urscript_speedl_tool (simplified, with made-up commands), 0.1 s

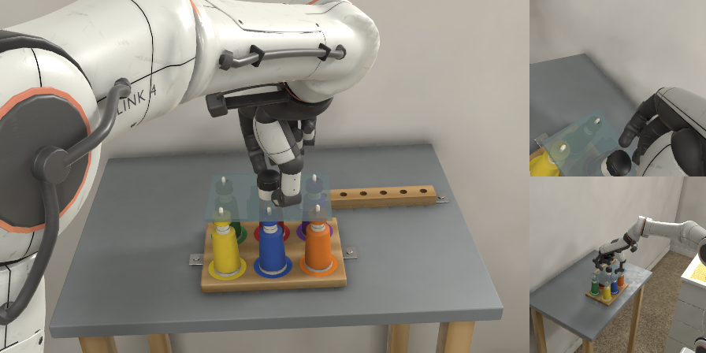R -17 501 728, -1 100 1, -32 -2 95, 34, tips 21 28 161, 22 105 162, 8 62 105, -14 58 91, -30 57 82. Camera 627, -3 55 83, 100 5 0

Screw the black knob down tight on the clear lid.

speedl(in_tool([0.003, -0.009, -0.092, 0.00, 0.00, 0.00]), a=5)
rq_move(191)
set_thumb([0.000, 0.000, 0.000])
set_index([0.000, 0.000, 0.000])
set_middle([0.000, 0.000, 0.000])
set_ring([0.001, -0.010, 0.007])
set_little([0.000, 0.000, 0.000])
